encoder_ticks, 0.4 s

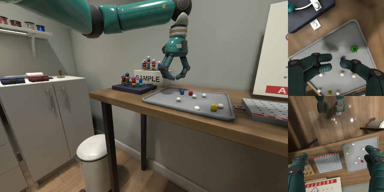R joints 145 40 -69 99 121 -99 6, 370 41 1045, 0 0 -100, 0 100 0, 126, tips 0 -75 146, 12 74 147, -12 74 147. L joints 96 75 -53 99 -88 98 25, 537 282 860, 0 0 -100, 93 -37 0, 15, tips 0 16 129, 12 -16 130, -12 -15 130. Torso joints 350. Base. Camera 157 66 918, 67 68 -28, 71 -70 0
3700,2505,1258,3178,3419,923,2116,126,0,-75,146,12,74,147,-12,74,147,3142,2907,1443,3176,1043,3165,2334,15,0,16,129,12,-16,130,-12,-15,130,350,0,0,2048

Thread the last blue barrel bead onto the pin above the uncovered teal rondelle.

3700,2505,1258,3179,3419,924,2116,126,0,-75,146,12,74,147,-12,74,147,3145,2840,1424,3148,1007,3149,2347,15,0,17,130,12,-16,131,-12,-16,131,350,0,0,2048
